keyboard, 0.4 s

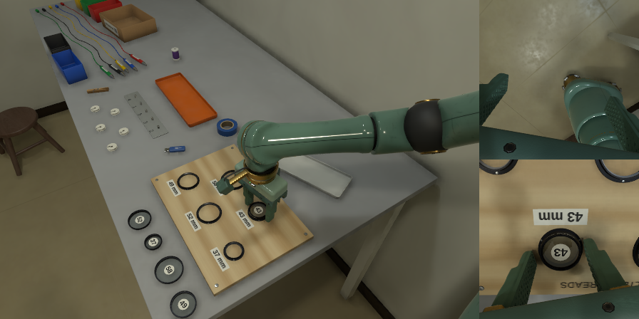R 36 627 455, 0 100 1, -69 0 72, 55. L -243 401 -153, 0 100 0, 39 0 92, 110. Camera 658, -1 72 70, 100 2 0

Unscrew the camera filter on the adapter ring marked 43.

R> x5
